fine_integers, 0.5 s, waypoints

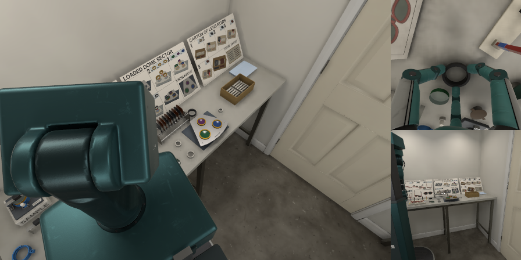R 407 198 15, 0 0 -100, -96 -27 0, 50, tips 0 -32 151, 29 17 152, -29 17 152. Base. Camera -91 -41 965, 48 -30 -82, -51 -86 2
40695,19758,1517,-25036,18898,11,5025,0,-3244,15150,2927,1690,15154,-2947,1702,15162,0,0,0

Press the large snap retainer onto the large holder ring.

40748,19679,5409,-25034,18896,8,3576,0,-654,14052,-468,-207,13359,449,-196,13367,-2,0,1
